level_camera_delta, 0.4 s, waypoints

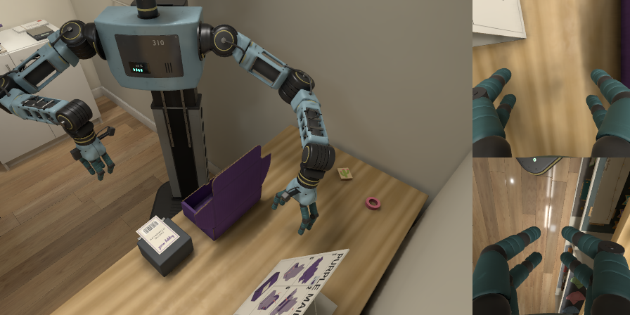R -437 704 651, 0 100 0, 81 0 -59, 23, tips 18 -20 131, 19 20 131, -19 20 131, -19 -20 131. L 164 754 512, -21 97 -16, -62 0 79, 93, tips 19 54 131, 19 -55 132, -19 -55 132, -19 55 131. Base. Camera 865, 0 70 71, 100 0 0

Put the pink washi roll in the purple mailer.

R501500500t500500500i500500500m500500500r500500500 L609515513476428515476t500489500i500512500m500512500r500487500 B500500500
